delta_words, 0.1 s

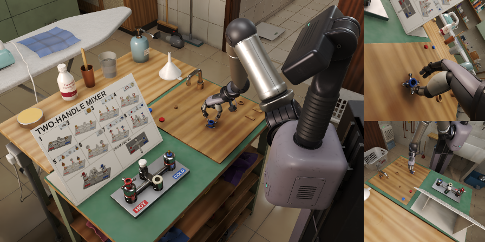R 115 932 1063, 0 100 0, -93 0 35, 31, tips 12 18 104, 20 61 105, 6 61 106, -8 34 55. Base. Camera 1000, -1 67 74, 100 1 0

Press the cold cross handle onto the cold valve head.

R left 1 down 25 away 1 tipaway 0 open 1t500500500i500500500m500500500r500501500 B500500500
